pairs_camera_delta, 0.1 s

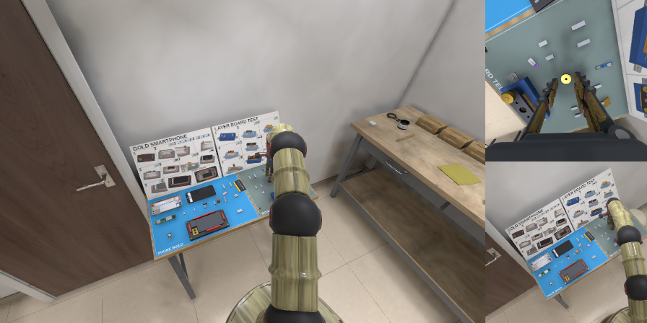R 156 85 1266, 0 71 71, -5 -71 71, 37. Camera 992, 0 -71 -70

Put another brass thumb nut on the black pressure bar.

position x=+0 y=+2 z=+0 rotation rx=+0.0 ry=+0.1 rz=+0.0
